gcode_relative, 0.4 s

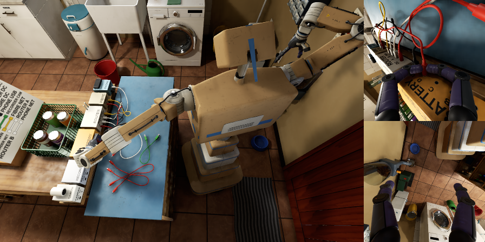R 226 -439 266, 0 0 -100, 0 100 0, 126, tips 0 -74 146, 0 74 147. L 94 742 47, 68 -9 -73, -70 21 -68, 5, tips 0 11 129, 0 -10 130. Base. Camera -453 344 1077, 47 -9 -88, -24 -97 -3

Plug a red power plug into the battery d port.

T1 G91 G1 X-0.2 Y-0.7 Z-0.2
T2 G91 G1 X1.2 Y3.8 Z0.4 A0.0 B0.0 C0.0 S0.0
T2 M100 (thumb) 0.0 -3.1 -3.0
T2 M100 (index) 0.0 4.1 -4.0
